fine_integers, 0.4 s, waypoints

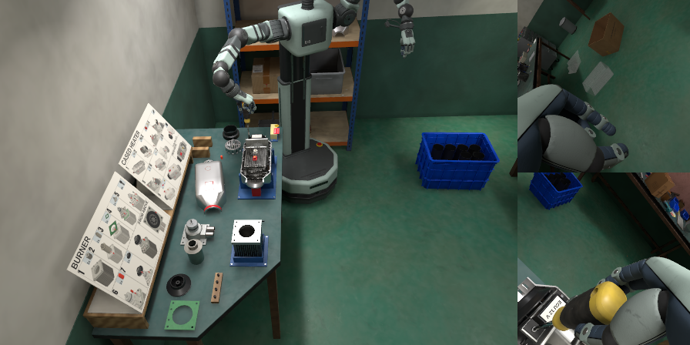R 482 -526 1107, -8 -2 -100, 42 90 -6, 24, tips 13 18 104, 20 57 105, 5 54 104, -8 36 47. L 454 329 1151, -1 1 -100, -95 30 1, 5, tips 13 -26 104, 13 -52 106, 5 -36 63, -9 -34 56. Base. Camera 1854 -951 2060, -70 23 -68, 38 92 -7
48244,-52618,110745,-6691,-29909,607,2406,1287,1848,10438,1984,5672,10547,484,5355,10401,-847,3640,4682,45387,32874,115137,-18526,25352,248,512,1291,-2643,10426,1314,-5187,10574,547,-3644,6270,-852,-3395,5552,0,0,0

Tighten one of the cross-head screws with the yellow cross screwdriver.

48072,-52827,110424,-15433,-26378,233,919,1400,4143,9739,1765,4279,10076,584,4547,10089,-845,3643,4675,45365,32875,115144,-18523,25351,252,533,1285,-2562,10489,1283,-5213,10537,539,-3670,6286,-850,-3395,5561,-1,-20,-2
